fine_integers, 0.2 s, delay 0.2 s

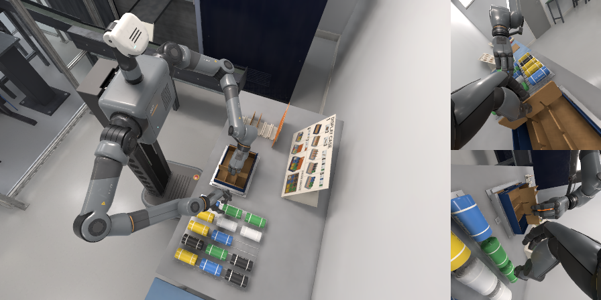R 468 -240 137, 65 -8 -76, 12 99 -1, 50, tips 17 14 124, 27 80 125, 6 80 125, -13 41 67. L 460 -49 123, -2 -12 -99, 13 98 -12, 0, tips 16 -41 123, 24 -54 124, 6 -53 124, -13 -42 57. Base. Camera 535 -560 1275, -11 47 -88, 97 26 2
46840,-23992,13710,1441,24291,-617,5034,1709,1355,12384,2660,8032,12464,560,8045,12467,-1314,4069,6676,46036,-4865,12331,-2132,-31169,1828,0,1647,-4056,12262,2413,-5404,12403,560,-5341,12409,-1348,-4212,5682,0,0,0

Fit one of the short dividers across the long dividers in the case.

46841,-23948,13738,1441,24292,-622,5014,1668,1263,12381,2656,7989,12464,560,8001,12467,-1307,4087,6689,46012,-4699,10231,-2226,-31128,2158,0,2163,-6996,10752,2312,-3908,11730,560,-3946,11601,-1331,-4175,5700,0,1,-1
